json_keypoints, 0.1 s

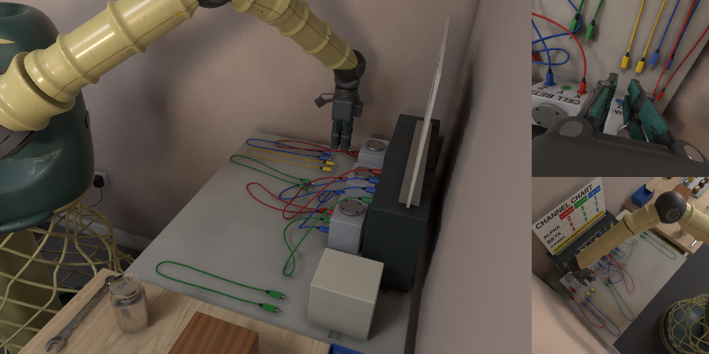R 897 -114 112, 1 0 -100, 60 80 0, 20. Base. Camera 401 -1113 709, 21 81 -55, 97 -26 0
{"arm": {"points": [895.9, -113.7, 231.6, 884.5, -129.8, 111.6, 908.5, -97.8, 111.7]}, "base": [0.0, 0.0, 0.000]}

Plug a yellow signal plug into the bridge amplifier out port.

{"arm": {"points": [872.6, -95.9, 207.3, 861.4, -112.2, 87.3, 885.4, -80.2, 87.4]}, "base": [0.2, 0.0, 0.000]}
